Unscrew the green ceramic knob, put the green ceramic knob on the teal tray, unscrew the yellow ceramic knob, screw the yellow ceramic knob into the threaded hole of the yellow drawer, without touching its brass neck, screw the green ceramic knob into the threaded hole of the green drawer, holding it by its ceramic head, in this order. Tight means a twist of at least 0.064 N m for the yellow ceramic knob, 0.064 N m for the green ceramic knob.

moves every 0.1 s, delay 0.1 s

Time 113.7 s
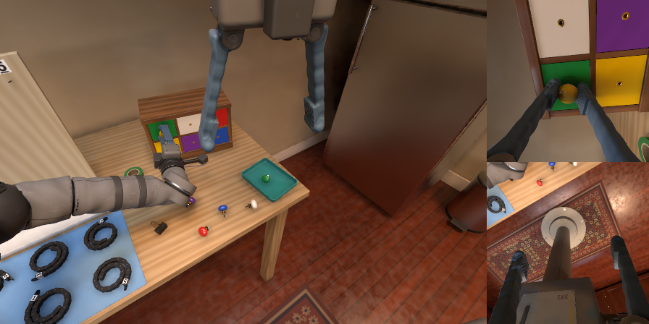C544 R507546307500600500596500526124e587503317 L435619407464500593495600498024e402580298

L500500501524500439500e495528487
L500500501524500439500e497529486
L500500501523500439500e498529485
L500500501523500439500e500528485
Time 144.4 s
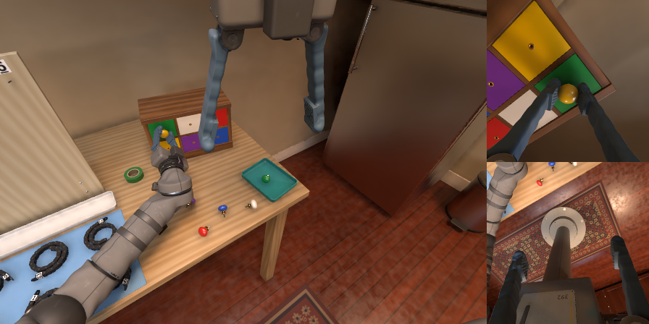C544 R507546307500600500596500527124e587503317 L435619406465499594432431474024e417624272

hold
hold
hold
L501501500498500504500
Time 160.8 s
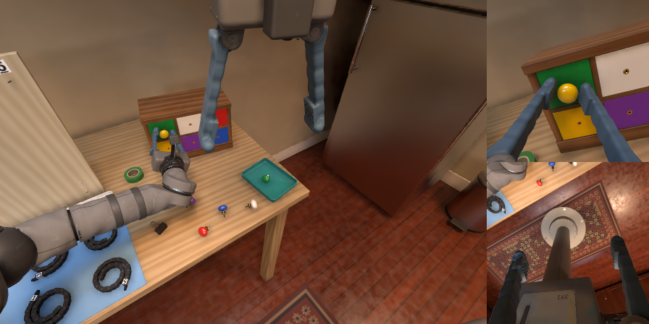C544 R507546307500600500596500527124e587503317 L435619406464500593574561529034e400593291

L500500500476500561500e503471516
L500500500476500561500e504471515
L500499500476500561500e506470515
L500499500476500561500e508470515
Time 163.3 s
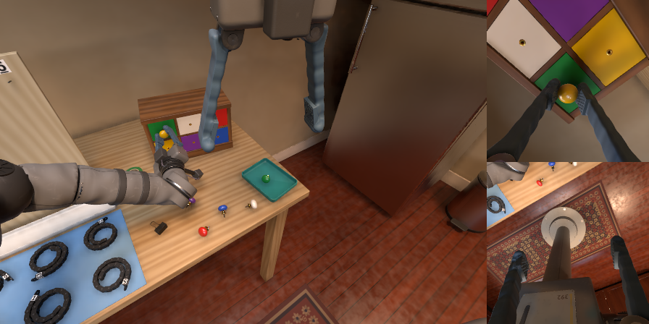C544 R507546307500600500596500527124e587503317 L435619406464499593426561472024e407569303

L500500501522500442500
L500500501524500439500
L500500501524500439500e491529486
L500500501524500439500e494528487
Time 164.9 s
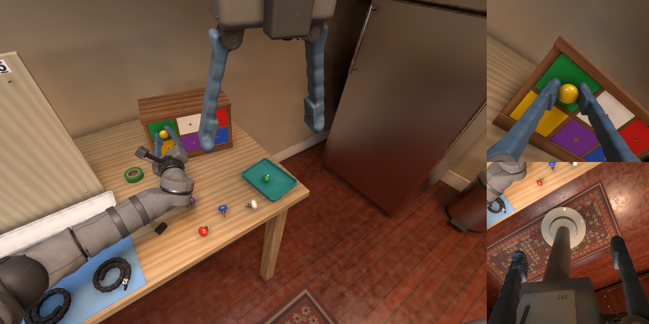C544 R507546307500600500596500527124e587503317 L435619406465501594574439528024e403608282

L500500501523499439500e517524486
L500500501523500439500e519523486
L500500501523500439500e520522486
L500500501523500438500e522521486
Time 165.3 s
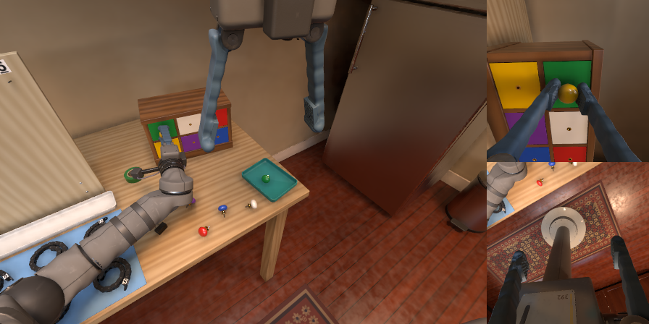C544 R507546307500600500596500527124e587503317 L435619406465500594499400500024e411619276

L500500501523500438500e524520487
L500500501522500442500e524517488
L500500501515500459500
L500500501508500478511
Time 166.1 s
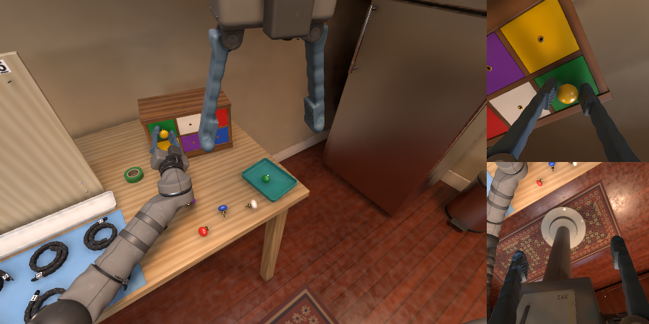C544 R507546307500600500596500527124e587503317 L435619406465499594424441472035e420626271

L501501499491500522500
L500500499484500542500
L499499500479500556500e476482513
L500500500477500560500e475478515
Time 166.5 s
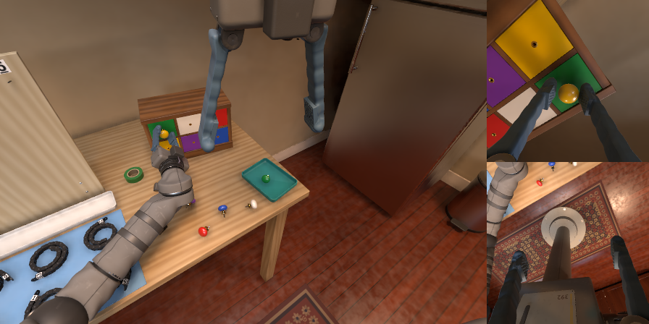C544 R507546307500600500596500527124e587503317 L435619406465500594441423478035e417624272

L500500500476500562500e477477516
L500501500476500562500e480477515
L500501500476500562500e483477515
L499500500476500561500e484476515
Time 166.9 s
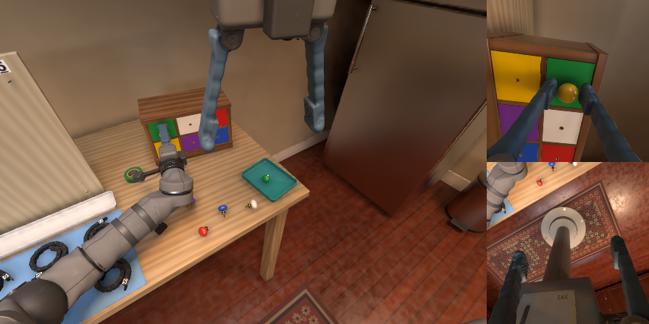C544 R507546307500600500596500527124e587503317 L435619406465500594523403509035e407614279

L500500500476500561500e486475516
L499500500476500561500e488474516
L500500500476500562500e490474516
L499500500476500562500e492474516
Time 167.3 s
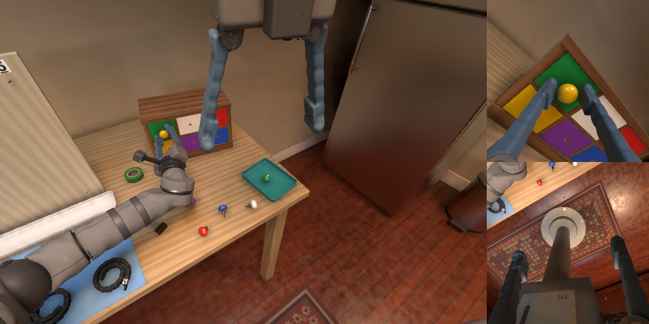C544 R507546307500600500596500527124e587503317 L435619406465501594577443529035e403607283

L500500500477500561500e494473516
L500500500477500561500e495473516
L500500500476500561500e497472516
L499500500476499562500e499472516
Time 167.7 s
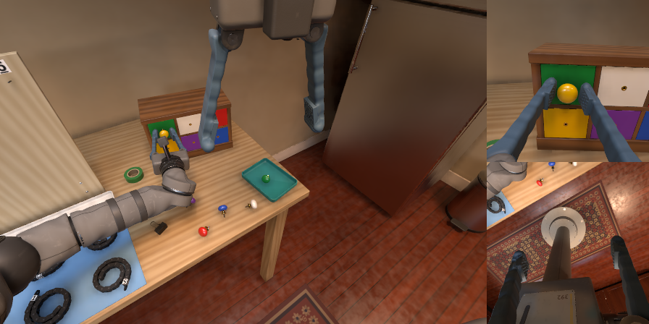C544 R507546307500600500596500527124e587503317 L435619406464500593591523535035e401598288

L500500500476499561500e501471516
L500500500476500561500
L500499500476500561500
L500500500476500562500
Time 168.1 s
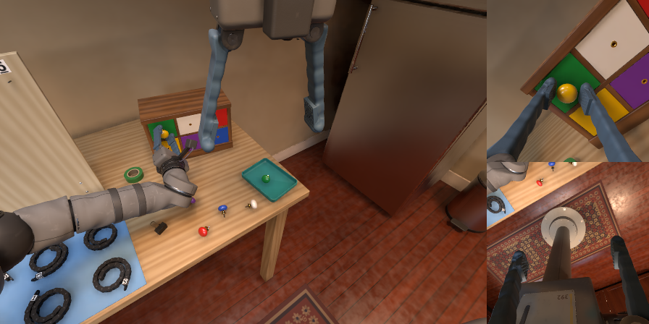C544 R507546307500600500596500527124e587503317 L435619405464499593545587518035e401588294

L500500500476499562500
L500500501476499561500e511468516
L500499501476499561500
L500499500477499558500
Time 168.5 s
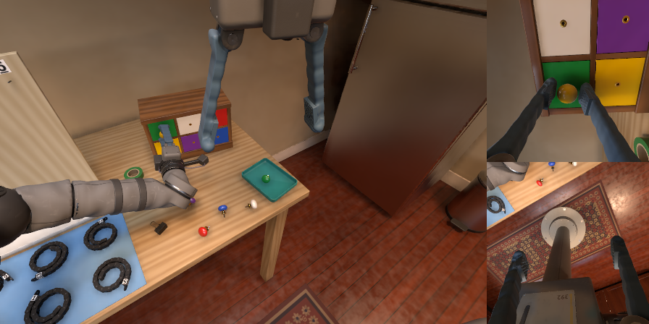C544 R507546307500600500596500527124e587503317 L435619406464499593461591486035e404574301

L500500500484499540500
L500500500
hold
L499500500499500500484
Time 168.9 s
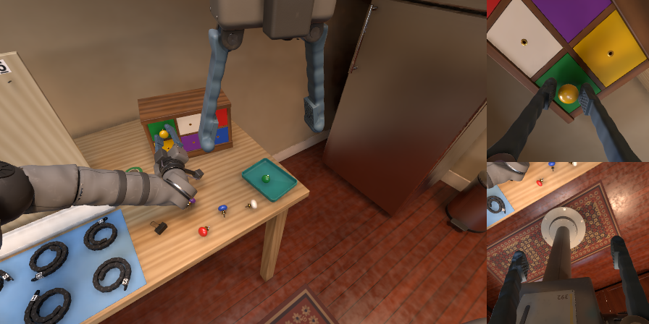C544 R507546307500600500596500527124e587503317 L435619406464499593426561473035e407569303

L500500500
hold
hold
hold
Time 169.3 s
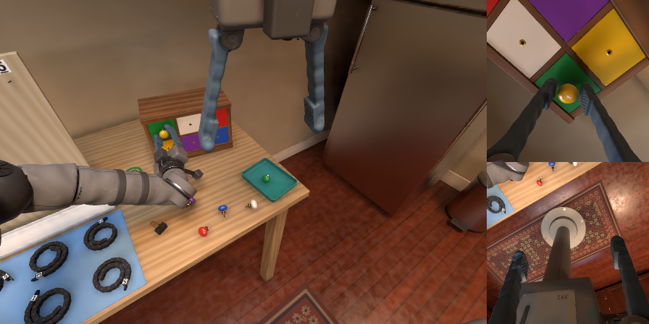C544 R507546307500600500596500527124e587503317 L435619406464499593426561472032e407569303

hold
hold
L500500500500500500493
L500500500500500500504
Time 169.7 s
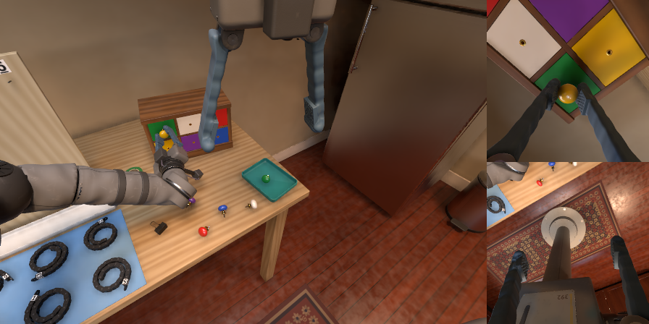C544 R507546307500600500596500527124e587503317 L435619406464499593426561472024e407569303

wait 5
L500500501508500479500
L500500501517500457500
L500500501522500442500
L500500501523500439500e490528487
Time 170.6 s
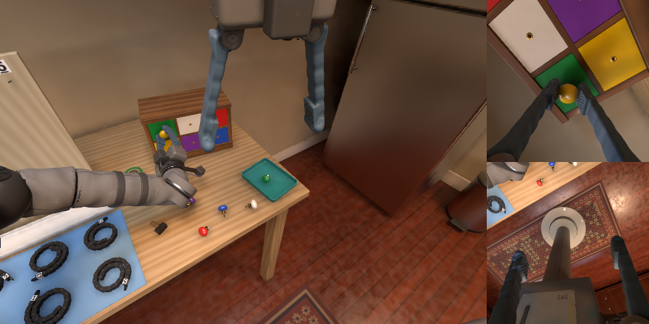C544 R507546307500600500596500527124e587503317 L435619406464499593450584481024e403575300

L500500501524500439500e492528487
L500500501524500439500e494528486
L500500501524500439500e495529486
L500500501523500439500
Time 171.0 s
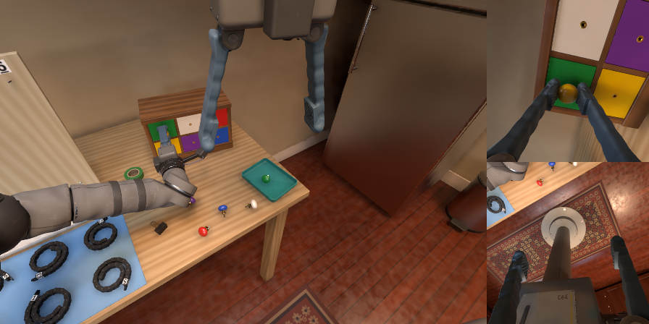C544 R507546307500600500596500526124e587503317 L435619406464500593524597509024e401586295

L500500501523500439500
L500500501523500439500
L500500501524500438500
L500500501524500438500e504527486
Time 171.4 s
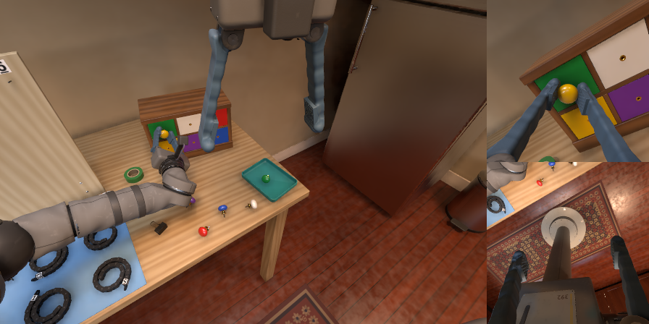C544 R507546307500600500596500527124e587503317 L435619406464501593578556529024e400594291

L500500501523500439500e506525486
L500500501523500439500e508525486
L500500501523499439500e510526486
L500500501523499438500e512525486
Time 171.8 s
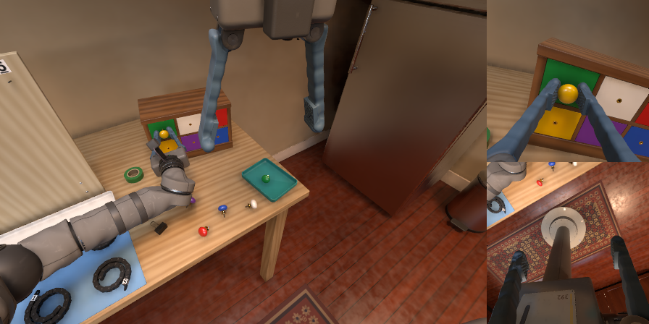C544 R507546307500600500596500527124e587503317 L435619406465501594588466533024e402606284

L500500501523500439500e513525486
L500500501524500439500e514524485
L500500501524500439500e516524485
L500500501523500439500e518523486
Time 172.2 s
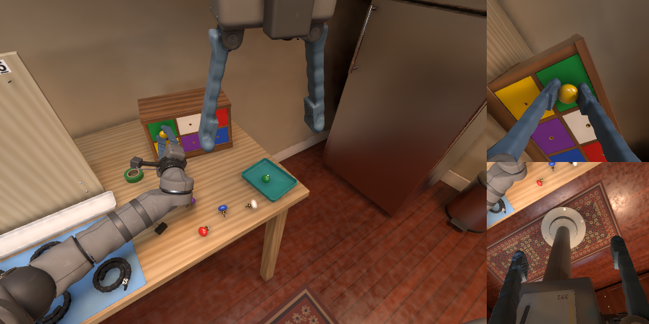C544 R507546307500600500596500527124e587503317 L435619406465501594545412517024e406613280

L500500501523500439500e520522486
L500500501523500439500e522521486
L500500501524500438500e524520487
L500500501522500442500e524518488
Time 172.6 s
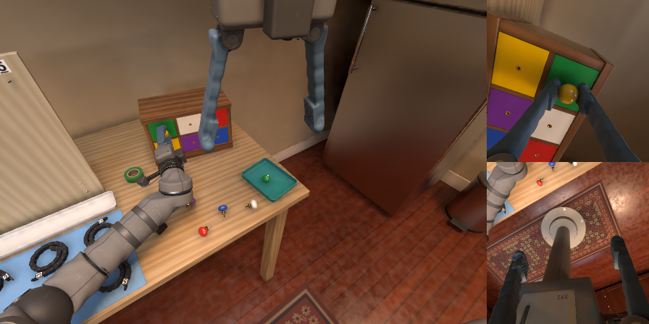C544 R507546307500600500596500527124e587503317 L435619406465500594470405489024e413621274

L500500500516500459500e518512492
L500500500508500478511e510506496
L500500500503500492500e503501499
hold
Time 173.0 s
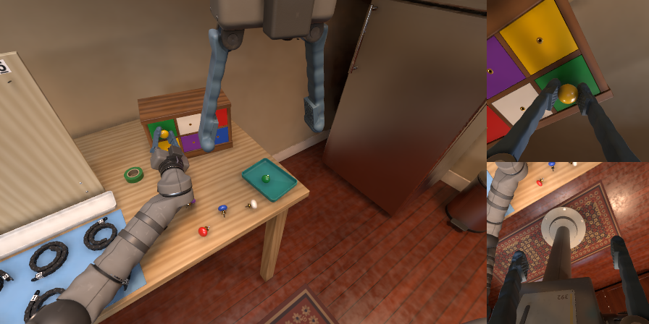C544 R507546307500600500596500526124e587503317 L435619406465500594425440472024e419626270

hold
hold
hold
L500500500499500504500
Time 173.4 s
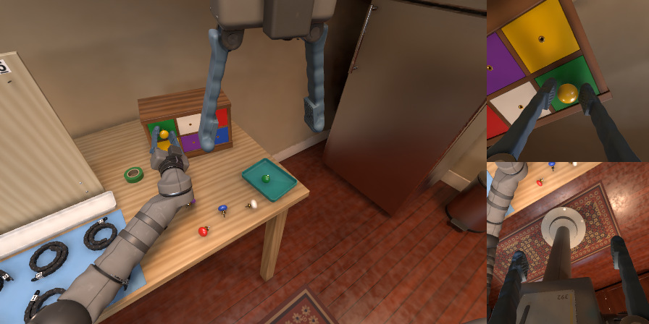C544 R507546307500600500596500527124e587503317 L435619406465500594424441472035e419626271

L500500500492500522500
L500500500484500542500
L500500500478500556500e477482513
L500501500477500560500e476479515
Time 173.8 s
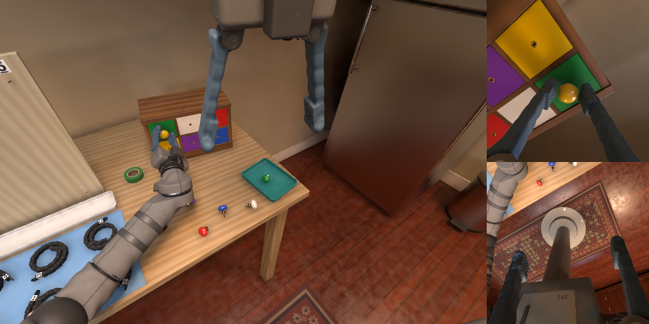C544 R507546307500600500596500527124e587503317 L435619406465499594441423478035e417624272

L499500500476500562500e477477516
L499501500476500562500e480477515
L500500500476500562500e483477516
L500500500476500561500e485476516
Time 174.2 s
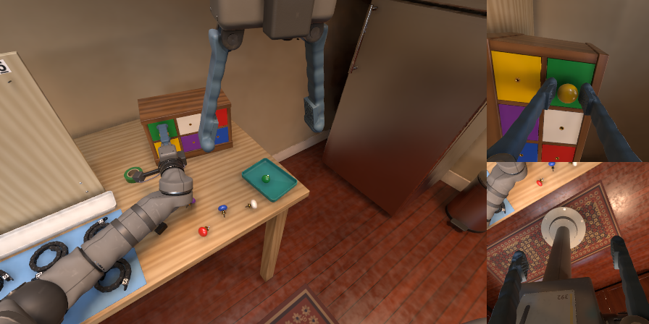C544 R507546307500600500596500527124e587503317 L435619406465500594523403509035e407614278

L500500500476500561500e487475516
L500500500476500561500e488474516
L500500500477500562500e490474516
L499500500477500558500e491475515
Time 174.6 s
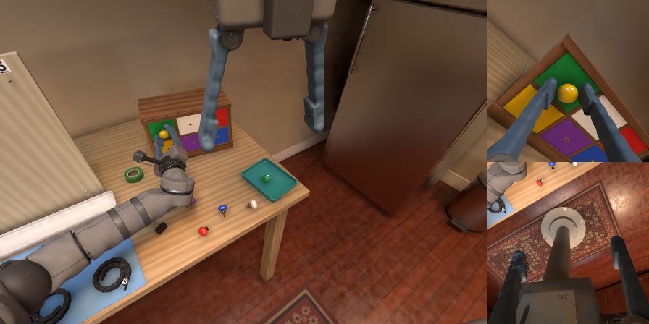C544 R507546307500600500596500527124e587503317 L435619405465501594577443529035e403608283

L499501500480501538500e492480511
L500501500482501515500
L500501501483500500500
L500501501482500494500
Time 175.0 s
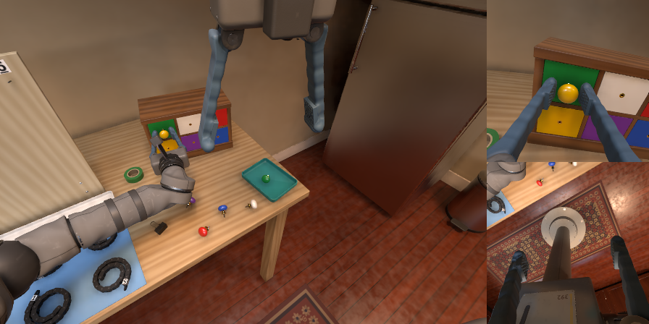C544 R507546307500600500596500527124e587503317 L435620405464506593593498536035e400600287

L500501500482500493500
L500502499482500492500
L500502500483500493500
L501502500485500494500
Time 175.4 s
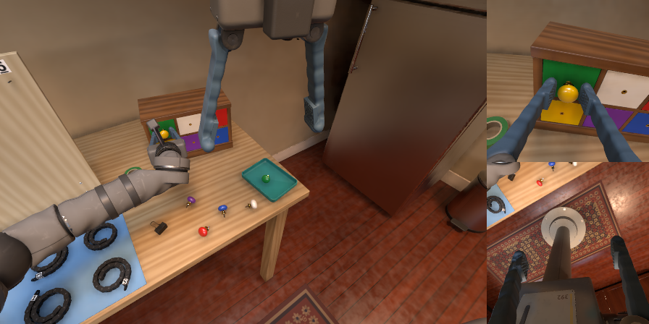C544 R507546307500600500596500527124e587503317 L435620406466532589593499536035e398595289

L501501500490500496500
hold
hold
L500500500500500500482
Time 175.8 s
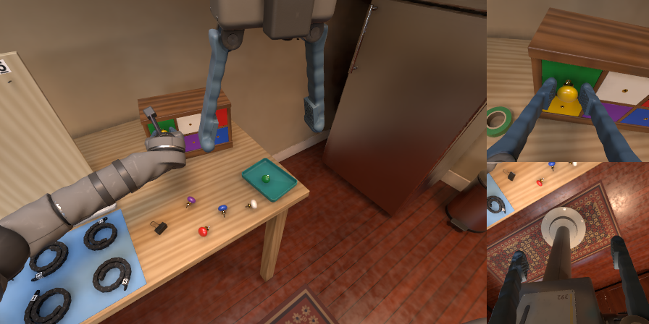C544 R507546307500600500596500527124e587503317 L435620405468543584593499536035e398593290

L500500500
hold
hold
hold
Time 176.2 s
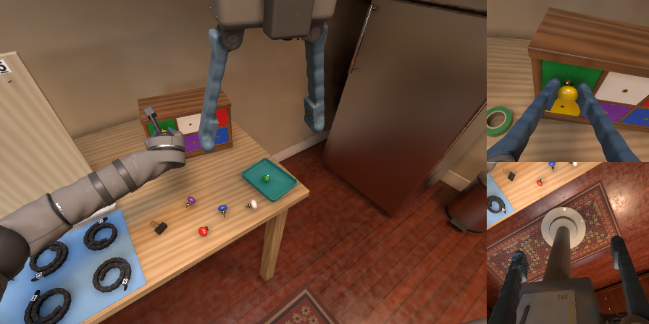C544 R507546307500600500596500527124e587503317 L435620405468543584593499536024e398593290

hold
hold
L500500500500500500490
hold
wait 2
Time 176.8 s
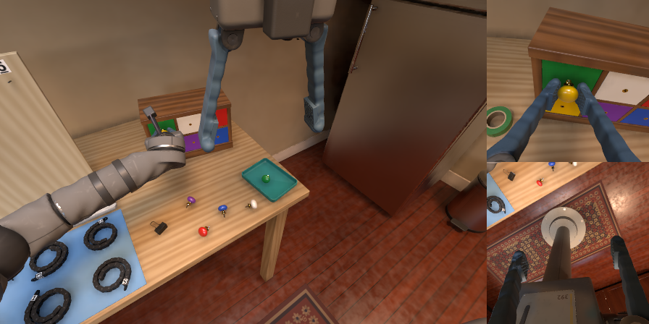C544 R507546307500600500596500527124e587503317 L435620405468543584593499536023e398593290

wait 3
L500500499
L501500497
L502500496
L503500494
L503500492
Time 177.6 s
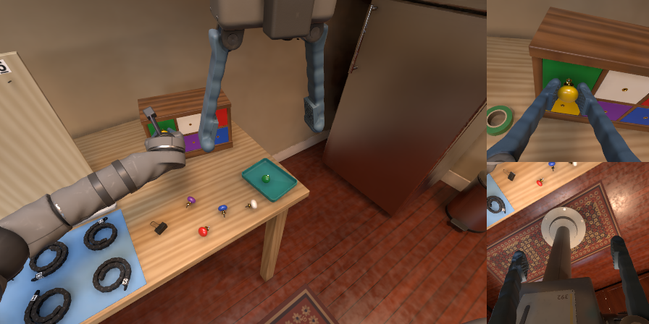C544 R507546307500600500596500527124e587503317 L435620405468543584593499536023e398593290

L503500491
L502500492
L502500495
hold
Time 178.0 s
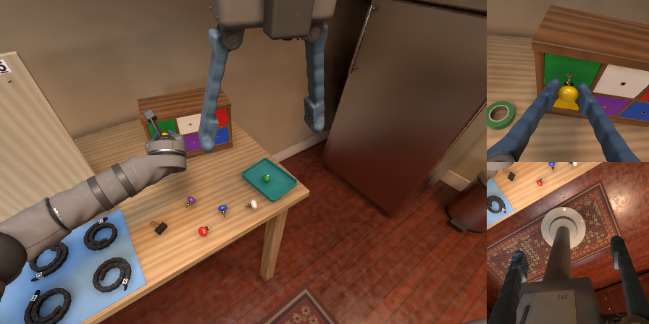C544 R507546307500600500596500527124e587503317 L437620401468543584593499536023e397595289

hold
hold
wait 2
L501502497
L502505495
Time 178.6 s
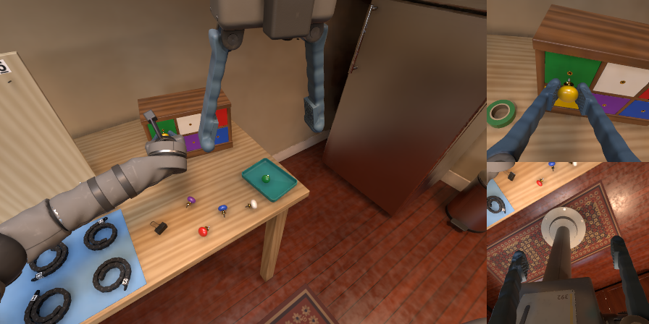C544 R507546307500600500596500527124e587503317 L437621401468543584593499536023e397595288

L503514493
L502525494
L501535496
L500540500e506510497
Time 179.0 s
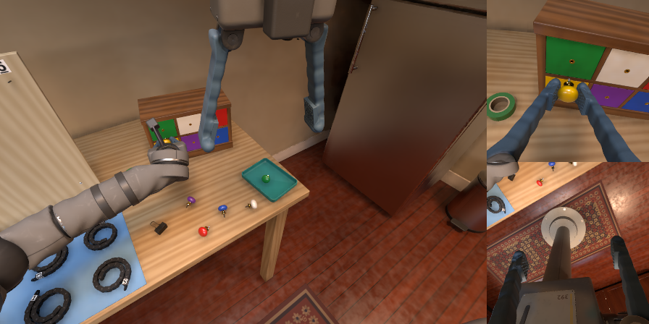C544 R507546307500600500596500527124e587503317 L438627399467543584593499536023e398597287

L499537503
L499530505499500500500
L498519505
L498509504
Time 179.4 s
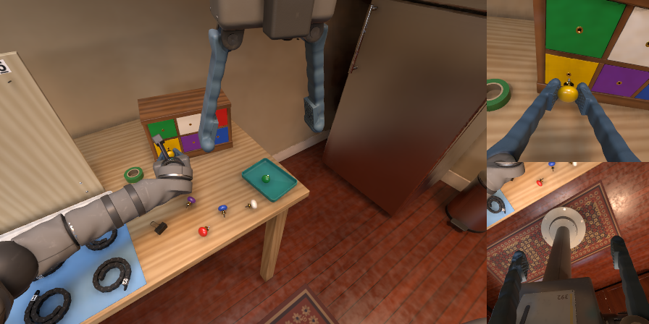C544 R507546307500600500596500527124e587503317 L437639400467543584593499537023e400600286

hold
L500500501
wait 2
L500500501
L499500503
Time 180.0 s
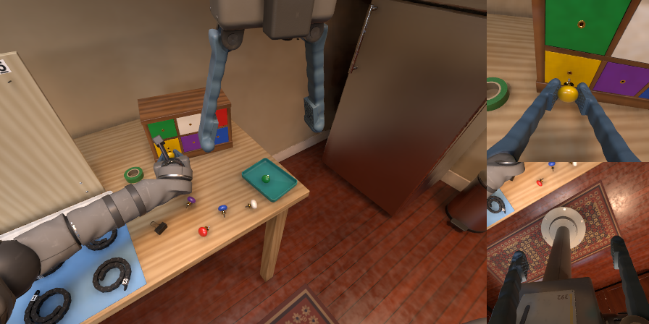C544 R507546307500600500596500527124e587503317 L437640401467543584593499536023e401600287

L498500505501500500500
L497499506
L497499505
L498499505
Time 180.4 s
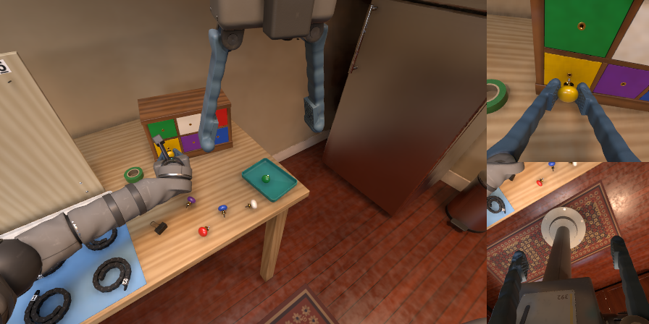C544 R507546307500600500596500527124e587503317 L436640403467543584593499537023e401600287

L499500504
L499500504
L498500503
hold
